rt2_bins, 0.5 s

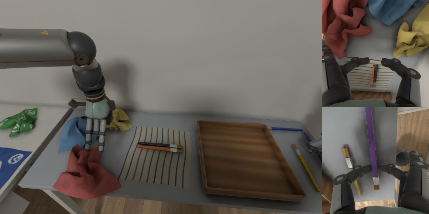R 526 -570 18, 0 0 -100, -8 -100 0, 10, tips 0 -16 128, 23 83 143, 0 11 130, -23 91 139. L 512 245 107, 0 1 -100, 100 -2 0, 24, tips 0 22 129, 23 -101 131, 0 -20 130, -23 -102 129. Base. Camera 139 6 551, 75 7 -65, 9 -100 0

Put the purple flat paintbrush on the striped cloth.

0 128 129 134 128 128 126 255 128 128 128 128 128 128 128 128 128 128 128 128 128 128 128 128 128 128 206 128 128 128 128 128 128 128 128 128 128 128 128 128 128 128
